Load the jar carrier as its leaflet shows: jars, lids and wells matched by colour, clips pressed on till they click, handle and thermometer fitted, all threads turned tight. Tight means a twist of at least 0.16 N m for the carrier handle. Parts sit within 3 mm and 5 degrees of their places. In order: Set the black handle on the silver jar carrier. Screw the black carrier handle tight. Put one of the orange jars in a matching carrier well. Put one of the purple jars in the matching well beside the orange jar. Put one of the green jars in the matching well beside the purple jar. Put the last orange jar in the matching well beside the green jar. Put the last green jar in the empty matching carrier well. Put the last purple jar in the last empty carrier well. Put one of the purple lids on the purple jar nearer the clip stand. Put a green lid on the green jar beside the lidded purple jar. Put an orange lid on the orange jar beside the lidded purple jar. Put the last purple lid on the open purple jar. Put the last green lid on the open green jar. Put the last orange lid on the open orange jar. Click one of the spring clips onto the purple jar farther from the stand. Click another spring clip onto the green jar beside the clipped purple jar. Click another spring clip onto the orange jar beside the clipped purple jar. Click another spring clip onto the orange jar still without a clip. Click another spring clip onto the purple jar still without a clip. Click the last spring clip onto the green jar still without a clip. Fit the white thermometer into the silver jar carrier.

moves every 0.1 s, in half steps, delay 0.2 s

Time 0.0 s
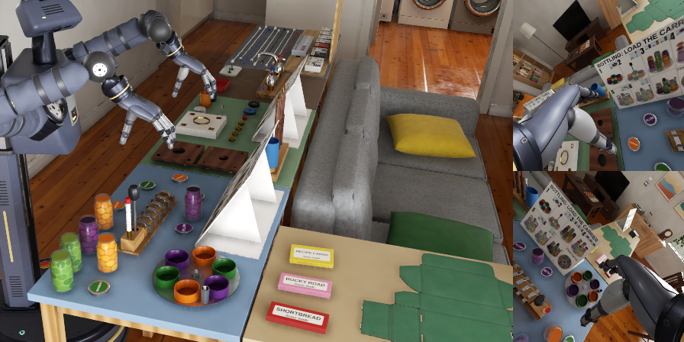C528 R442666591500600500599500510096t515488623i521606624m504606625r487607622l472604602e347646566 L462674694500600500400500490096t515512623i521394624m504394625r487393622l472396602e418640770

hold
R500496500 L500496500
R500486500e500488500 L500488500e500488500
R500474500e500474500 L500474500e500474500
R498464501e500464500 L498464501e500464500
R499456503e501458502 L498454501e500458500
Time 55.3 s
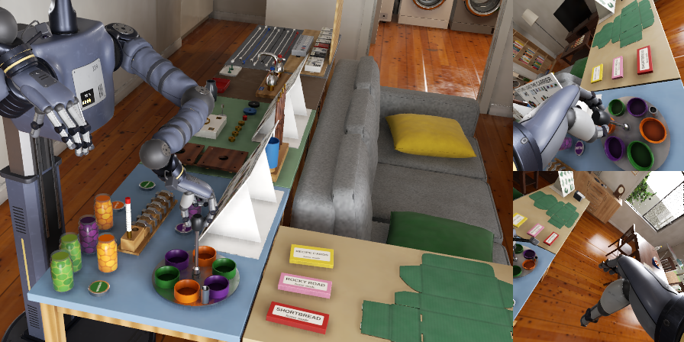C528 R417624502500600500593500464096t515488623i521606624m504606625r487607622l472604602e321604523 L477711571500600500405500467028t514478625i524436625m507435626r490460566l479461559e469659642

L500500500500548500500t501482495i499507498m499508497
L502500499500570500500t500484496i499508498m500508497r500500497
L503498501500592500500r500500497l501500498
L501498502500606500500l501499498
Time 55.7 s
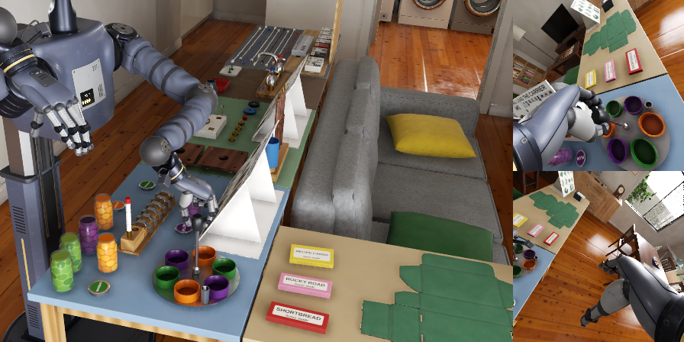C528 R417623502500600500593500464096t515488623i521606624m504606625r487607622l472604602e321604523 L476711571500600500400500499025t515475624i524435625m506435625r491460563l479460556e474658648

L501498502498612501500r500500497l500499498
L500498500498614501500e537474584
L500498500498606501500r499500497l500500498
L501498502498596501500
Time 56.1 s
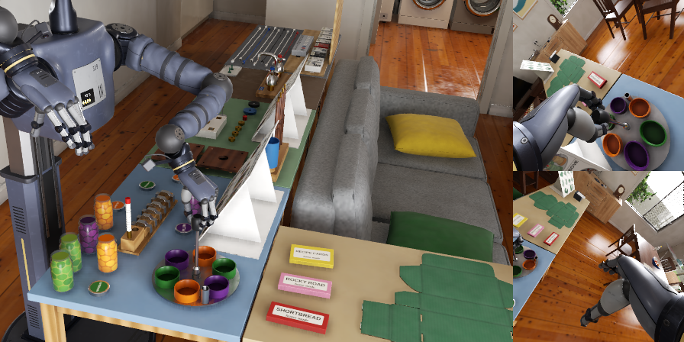C528 R417623502500600500593500464096t515488623i521606624m504606625r487607622l472604602e321604523 L476711571500600501424500565025t516475624i524435625m506435625r491460560l479460554e481656662

L501498502501586502500t499484496r500499498l500499498
L502498499501576502500
L502498499498572501500
L503498501498570501500r499499499l500499499
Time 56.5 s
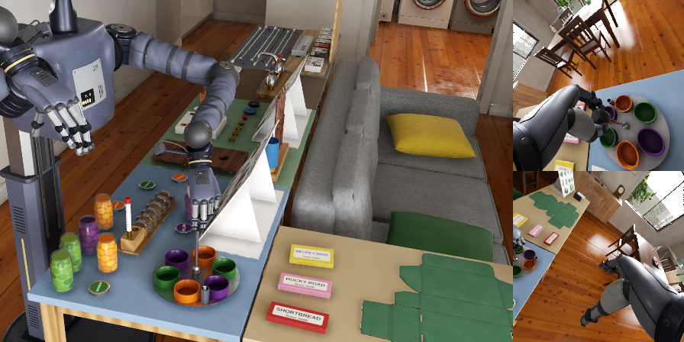C528 R417623502500600500593500464096t515488623i521606624m504606625r487607622l472604602e321604523 L476711571500600501483499599025t515474624i524435625m506434625r490460558l479459552e486650673

L503498501498570501500
L502498499499570503500
L502498499501572502500i498508498r500498499e486514458
L502498499500584500500
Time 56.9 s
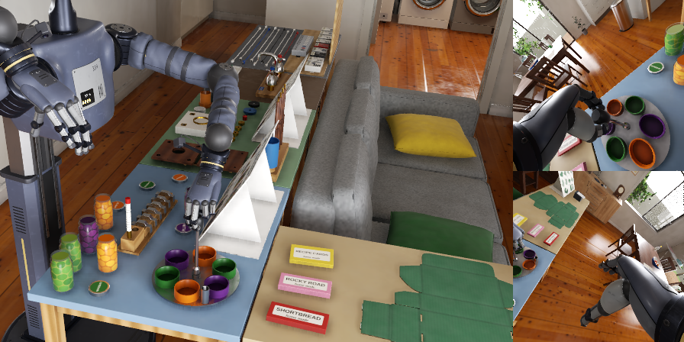C528 R417623502500600500593500464096t515488623i521606624m504606625r487607622l472604602e321604523 L476711571500600500541500591025t515474624i524435625m506434625r490459556l478458551e485653670

L502498499500598500500
L502498499501600502500
L500498500501598502500
L500498500500578500500
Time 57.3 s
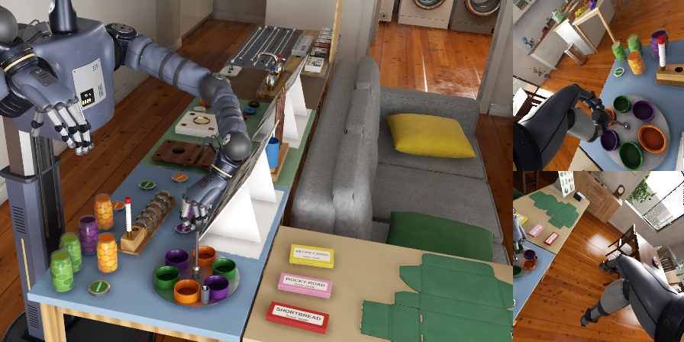C528 R417623502500600500593500464096t515488623i521606624m504606625r487607622l472604602e321604523 L476711571501600500585500552025t515474624i524435625m506434625r490457556l478458551e481655659

L500498500500540500500
L500496500502512499500t498485496i499509497
hold
L500498500
